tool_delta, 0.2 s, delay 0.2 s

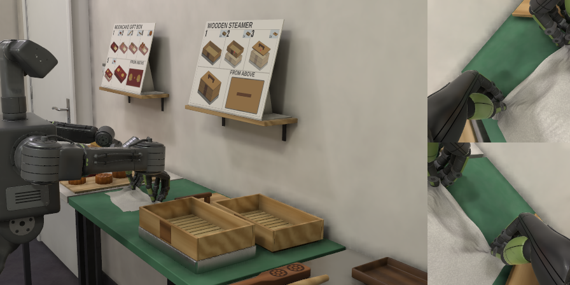R -206 575 1908, 0 100 0, 67 0 74, 0, tips 15 40 125, 21 49 125, 4 50 126, -13 48 122, -28 50 110. L -299 575 2057, 0 100 0, -96 0 -29, 0, tips 16 -44 125, 21 -57 125, 4 -51 127, -13 -48 122, -28 -50 109. Base. Camera 597, 0 19 98, 100 0 0

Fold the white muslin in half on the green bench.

R500503502500500500536t501481499i500523500m499521499r501521500l500520500 L499497501500500500535t499523499i500484500m500479498r499477500l500478500 B500500500
